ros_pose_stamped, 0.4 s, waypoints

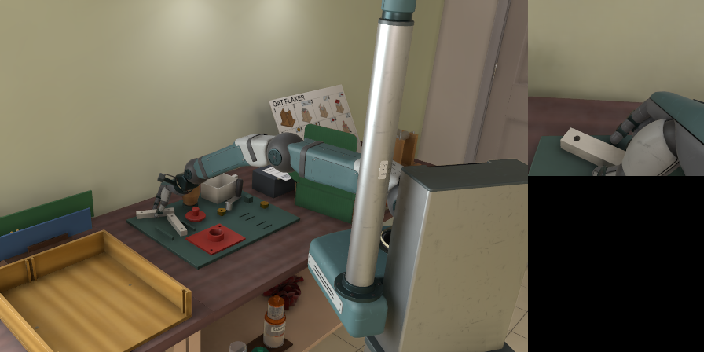R 729 475 829, -1 47 -88, 100 2 0, 21, tips 15 22 124, 15 72 126, 6 43 74. Base. Camera -784 587 1613, 88 -27 -40, -27 -96 5
pose: {position: {x: 0.7291, y: 0.4750, z: 0.8288}, orientation: {x: -0.680, y: -0.692, z: -0.171, w: 0.173}}
gripper: {position: 0.0206}
thumb: {thumb_x: 0.0151, thumb_y: 0.0220, thumb_z: 0.1244}
index: {index_x: 0.0149, index_y: 0.0717, index_z: 0.1257}
middle: {middle_x: 0.0060, middle_y: 0.0434, middle_z: 0.0744}
base: {forward: 0.0000, left: 0.0000, turn_left: 0.000}

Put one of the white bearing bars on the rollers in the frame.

pose: {position: {x: 0.7287, y: 0.4753, z: 0.8289}, orientation: {x: -0.679, y: -0.692, z: -0.171, w: 0.173}}
gripper: {position: 0.0000}
thumb: {thumb_x: 0.0156, thumb_y: 0.0311, thumb_z: 0.1233}
index: {index_x: 0.0161, index_y: 0.0581, index_z: 0.1244}
middle: {middle_x: 0.0059, middle_y: 0.0434, middle_z: 0.0745}
